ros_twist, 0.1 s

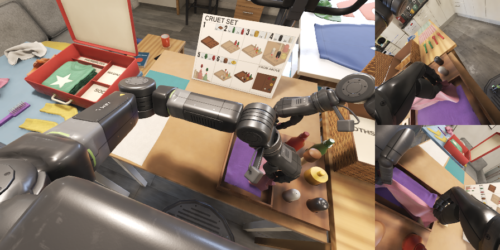R 473 -159 127, 0 -4 -100, 3 100 -4, 0, tips 15 44 122, 20 57 125, 4 54 125, -12 50 121, -28 53 109. L 292 -154 127, 0 -4 -100, 2 100 -4, 0, tips 16 -45 122, 21 -58 125, 4 -54 124, -13 -51 122, -28 -53 110. Base. Head 20 54. Camera 81 23 608, 51 20 -84, 34 -94 -2

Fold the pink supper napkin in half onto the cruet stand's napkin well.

right_twist: {linear: {x: -0.001, y: 0.005, z: -0.010}, angular: {x: 0.00, y: 0.00, z: 0.00}}
right_gripper: {position: 0.000}
right_thumb: {thumb_x: 0.000, thumb_y: 0.000, thumb_z: 0.000}
right_index: {index_x: 0.000, index_y: 0.000, index_z: 0.000}
right_middle: {middle_x: 0.000, middle_y: 0.000, middle_z: 0.000}
right_ring: {ring_x: 0.000, ring_y: 0.000, ring_z: 0.000}
right_little: {little_x: 0.000, little_y: 0.000, little_z: 0.000}
left_twist: {linear: {x: -0.001, y: 0.011, z: -0.008}, angular: {x: -0.05, y: -0.01, z: 0.00}}
left_gripper: {position: 0.000}
left_thumb: {thumb_x: 0.000, thumb_y: 0.000, thumb_z: 0.000}
left_index: {index_x: 0.000, index_y: 0.000, index_z: 0.000}
left_middle: {middle_x: 0.000, middle_y: 0.000, middle_z: 0.000}
left_ring: {ring_x: 0.000, ring_y: 0.000, ring_z: 0.000}
left_little: {little_x: 0.000, little_y: 0.000, little_z: 0.000}
cmd_vel: {linear: {x: 0.000, y: 0.000}, angular: {z: 0.00}}
head: {pan: 0.00, tilt: 0.00}
